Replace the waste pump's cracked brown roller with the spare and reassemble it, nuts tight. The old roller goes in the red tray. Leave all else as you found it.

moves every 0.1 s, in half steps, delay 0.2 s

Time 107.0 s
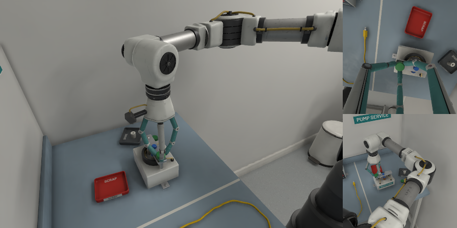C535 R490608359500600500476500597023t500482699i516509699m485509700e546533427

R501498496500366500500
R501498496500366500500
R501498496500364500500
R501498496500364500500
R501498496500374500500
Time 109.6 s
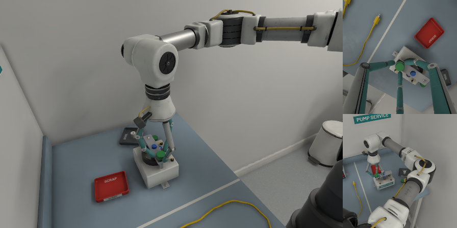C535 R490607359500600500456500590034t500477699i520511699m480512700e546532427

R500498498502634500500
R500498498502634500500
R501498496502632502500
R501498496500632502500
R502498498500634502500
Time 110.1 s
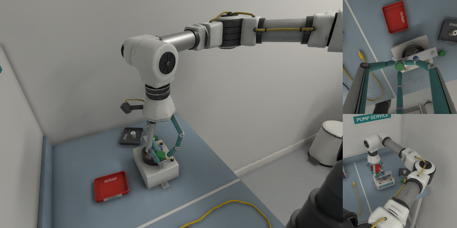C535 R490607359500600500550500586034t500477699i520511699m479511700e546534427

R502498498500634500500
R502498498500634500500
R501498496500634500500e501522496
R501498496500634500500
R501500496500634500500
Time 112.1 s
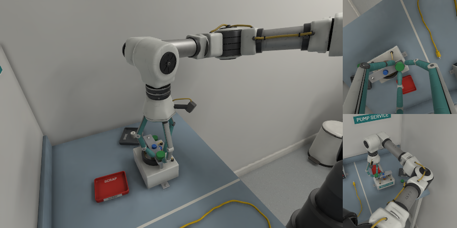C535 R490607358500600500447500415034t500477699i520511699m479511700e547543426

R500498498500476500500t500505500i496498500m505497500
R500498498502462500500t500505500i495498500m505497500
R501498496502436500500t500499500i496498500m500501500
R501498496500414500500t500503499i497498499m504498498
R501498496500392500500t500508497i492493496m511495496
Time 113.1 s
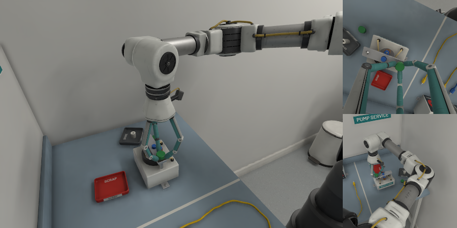C535 R490607358500600500541500409023t500482699i515510699m485509699e547540426

R501498496502364500500
R501498496502366500500
R501498496500366500500
R500498498500366500500
R500498498500364500500
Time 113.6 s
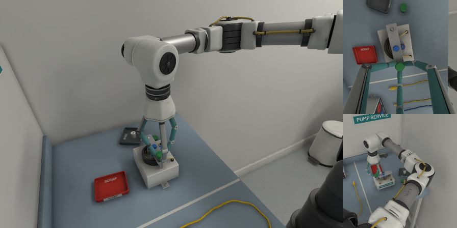C535 R490607358500600500599500483023t500482699i515509699m485509699e546537427

R500498498500364500500
R501498496500364500500
R500498498500366500500
R502498498500366500500
R503498496500366500500
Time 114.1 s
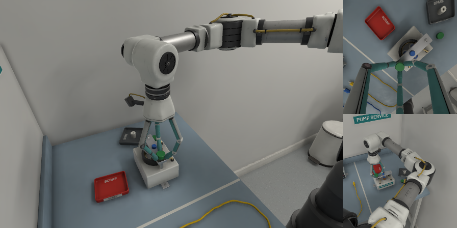C535 R490607359500600500568500573023t500482699i515509699m485509699e546535427

R501498496500364500500i490491496m511492496
R501498496500364500500
R501498496500364500500
R503498496500366500500
R503498496500366500500
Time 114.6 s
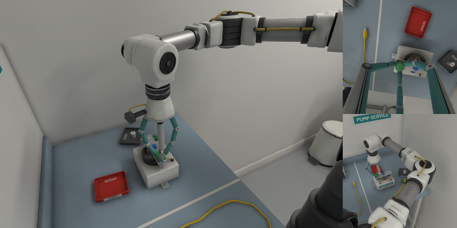C535 R490607359500600500477500597023t500482699i515509699m485508699e546533427

R503498496500364500500
R503498496500364500500
R503498496500364500500
R503498496500366500500t500511497i489489495m513491495
R503498496500368500500t500512496i487487494m515490494
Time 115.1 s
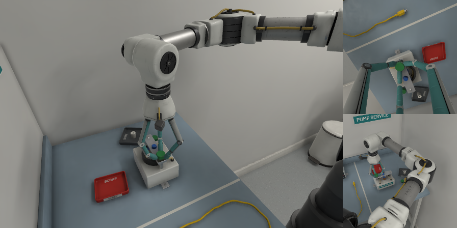C535 R490607359500600500406500534023t500482699i515509699m485508699e546532427

R503498496500382500500t500514496i486486494m517489494
R503498496502404500500
R502498498502438500500i486487494
hold
hold
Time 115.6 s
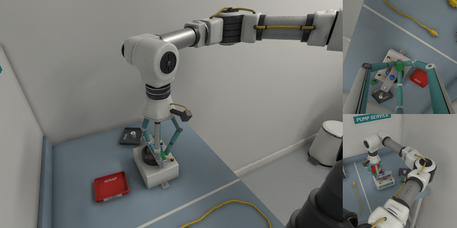C535 R490607358499600500413500452022t500482699i515508699m485508699e546531428

Rt500509498i491491496m511492496
hold
Rt500511497i489489495m512491495
R502498498500510500500t500506498i494494498m506495498
R502498498500526500500t500500499i499500500m500500501
R503498496500554500500t500499500i501501500m499500500
R503498496500588500500t500498500i501501500m498500500
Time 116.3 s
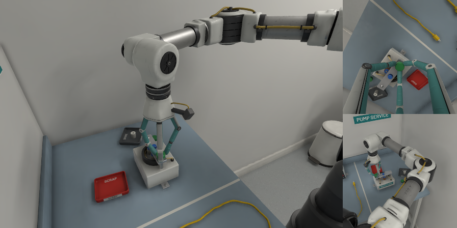C535 R490607359499600500416500445023t500482699i515509699m485508699e546530427

R501498496500614500500t500498500i501501499m498500499
R500498498500628500500t500497500i502501500m498500500
R500498498500632500500t500498500i502501500m498501500
R500498498500634500500
R501498496500634500500t500499500i501501500
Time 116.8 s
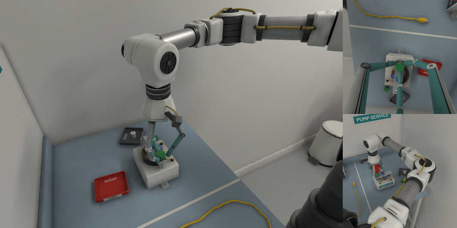C535 R490607358500600500400500495028t500479699i517510699m482510700e546531427

R501498496500634500500
R501498496500632502500
R500498498500632502500
R502498498500634500500i501500500
R502498498500634500500
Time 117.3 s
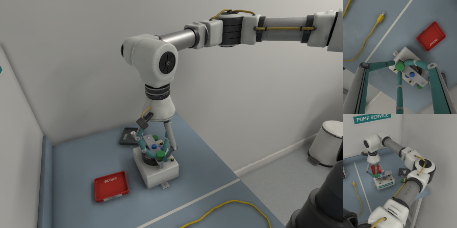C535 R490607358500600500448500585033t500477699i519511699m480511700e546532427

R502498498500634500500
R501498496500632500500
R501498496500634500500
R501498496500634500500
R500498498502634500500
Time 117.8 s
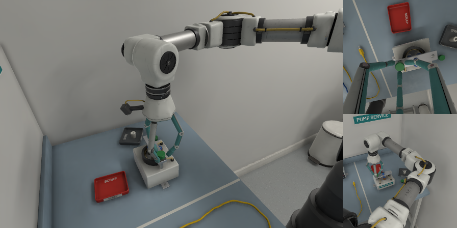C535 R490607359500600500541500591033t500477699i520511699m480511700e546534427

R502498498502632500500
R503498496500632500500
R503498496500634500500
R500498498500634500500
R500498498500634500500
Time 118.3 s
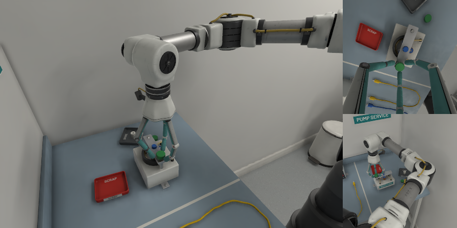C535 R490607359500600500599500517033t500477699i520511699m480511700e546535427

R501500496500632500500
R503498496500634500500e502520498
R503498496500634500500
R502498498500634500500
R500500498500632500500
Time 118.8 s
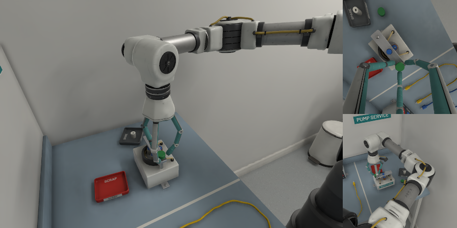C535 R490607358500600500569500428033t500477699i520511699m480511700e547538427

R501498496500632500500
R501498496500624500500
R503498496500608500500
R502498498500578500500
R502498498500544500500
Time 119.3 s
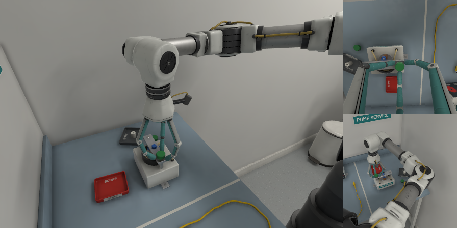C535 R490607358500600500480500402033t500477699i520511699m480511700e547541426

R500498498
hold
hold
hold
R500498498502496500500t500504500i496498500m505498499
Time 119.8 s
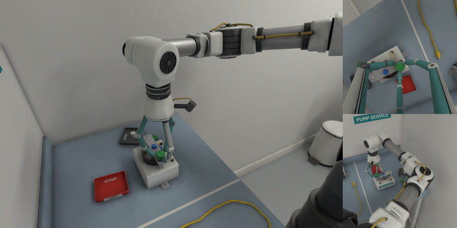C535 R490607358500600500448500415033t500477699i520511699m480511700e547542426

R500498498502490500500
R501498496500478500500t500504501m505498500
R503498496500462500500t500504500i496498500m504498500
R502498498500436500500t500499500m499500500
R502498498500414500500t500502499i499499500m503499499
R501498496500392500500t500507498i493495497m510495497
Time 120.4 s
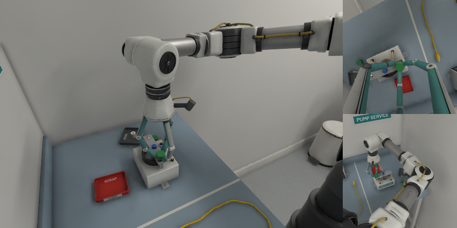C535 R490607358500600500457500410025t500481700i517510699m484509700e547542426

R500498498500378500500t500512496i488492495m515493495
R502498498502368500500t500510497i490493496m512494496
R503498496502366500500t500510497i489492496m513494496
R503498496502364500500
R503498496500364500500
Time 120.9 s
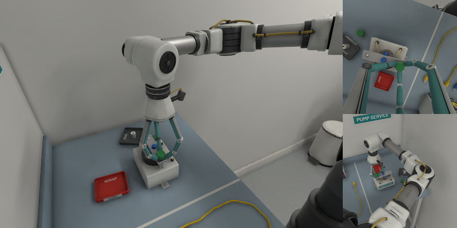C535 R490607359500600500523500403023t500482699i515510699m484508699e547539427

R502498498500364500500
R502498498500366500500
R501498496500366500500
R501498496500366500500
R503498496502364500500
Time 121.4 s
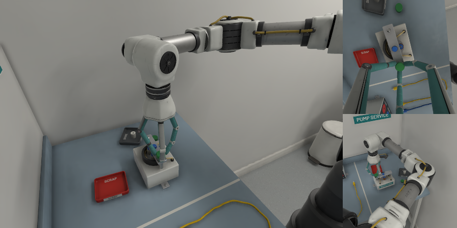C535 R490607359500600500594500465023t500482699i515510699m484508699e547537427

R502498498502364500500
R502498498500364500500
R500498498500366500500
R500498498500366500500
R500498498500366500500
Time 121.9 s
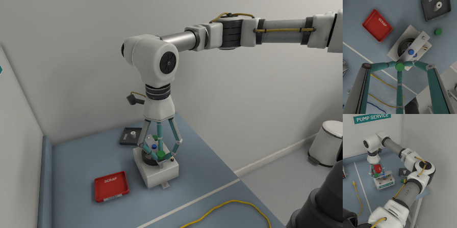C535 R490607358500600500574500567023t500482699i515510699m485508699e546534427

R501498496500364500500
R500498498500364500500
R500498498500364500500
R502498498500366500500
R501498496500366500500
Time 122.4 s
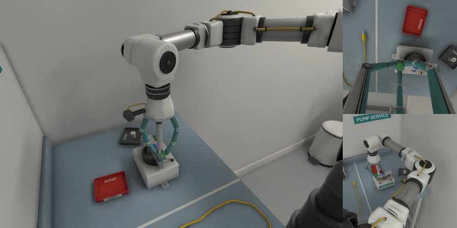C535 R490607359500600500486500599023t500482699i515510699m484508700e546533427

R501498496500366500500
R501498496500364500500
R501498496500364500500
R501498496500364500500
R503498496500368500500
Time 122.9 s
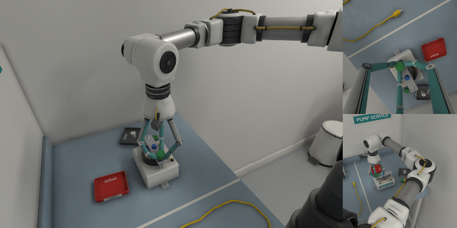C535 R490607359500600500410500543023t500482699i515510699m484508700e546531427

R503498496500382500500
R503498496500404500500
R501498496500438500500m514493495
hold
hold
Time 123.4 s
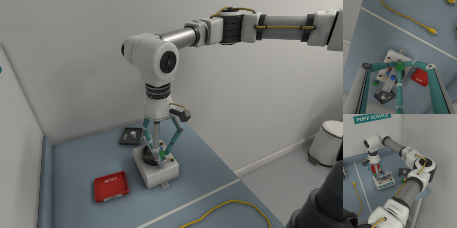C535 R490607359500600500410500456023t500482699i515510699m484508700e546530427

hold
hold
R503498496502518500500t500507498i492494497m510495496
R503498496502538500500t500502499i497498499m504498499
R503498496500574500500t500499500i500501500m499500500
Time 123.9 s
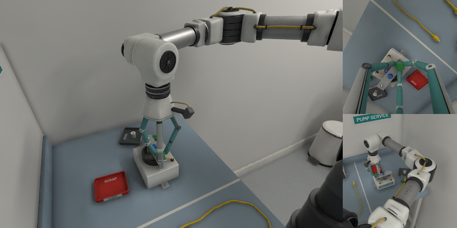C535 R490607359500600500417500444023t500482699i515510699m484508699e546530427

R503498496500602500500t500499500i501501500m498500500
R502498498500624500500t500498500i501502500m498500500
R500498498500632500500t500498500i502502500m498500500
R500498498500634500500t500497500i502502500
R500498498500634500500t500499500i502501500m498502500
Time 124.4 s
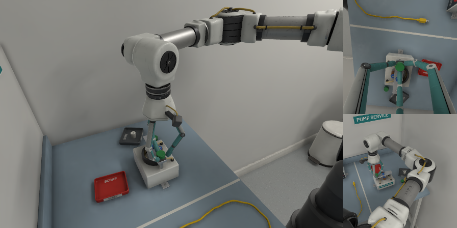C535 R490607358500600500400500504028t500480699i517511699m482510700e546531427

R500498498500634500500t500499500i502500500
R500498498500634500500
R500498498500634500500
R502498498500634500500
R502498498502632500500t500499500
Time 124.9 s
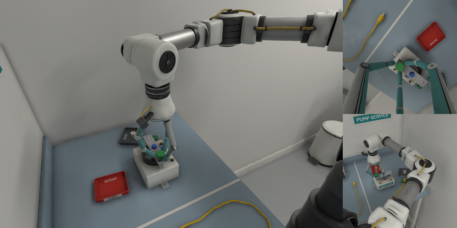C535 R490607358500600500440500580033t500478699i519512699m480511700e546532427

R503498496502632500500
R501498496502634500500
R501498496500634502500
R501498496500634502500
R502498498500634500500
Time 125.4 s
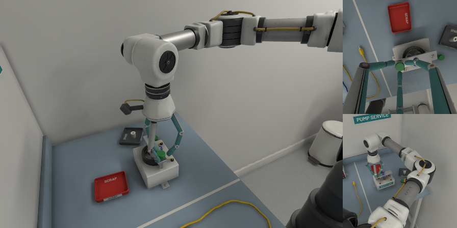C535 R490607359500600500541500591034t500477699i520512699m480511700e546533427

R502498498500634500500
R500498498500634500500
R501498496500634500500
R503498496500634500500e501520496
R503498496500632500500
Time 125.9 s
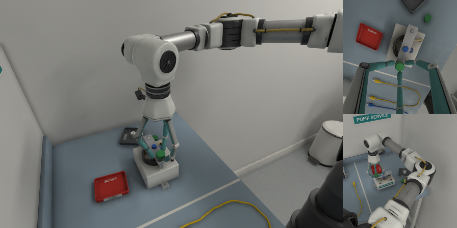C535 R490607359500600500599500517034t500477699i520512699m480511700e546535427

R502500498500632500500
R500498498500634500500
R500498498500634500500
R501498496502634500500
R501498496500634500500
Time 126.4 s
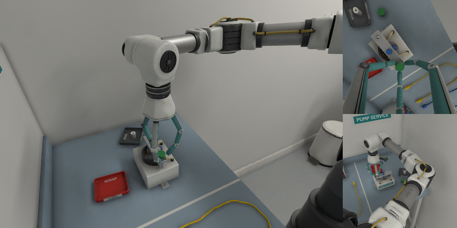C535 R490607359500600500569500428034t500477699i520512699m480511700e547538427

R501498496500634500500
R502498498500630500500
R502500498500616500500
R503498496500596500500
R501498496500560500500
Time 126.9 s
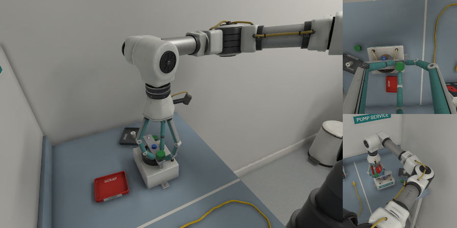C535 R490607359500600500480500402034t500477699i520512699m480511700e547541426

R500498498500530500500
R500498498
hold
hold
R503498496500496500500t500502500i498498500m503498499
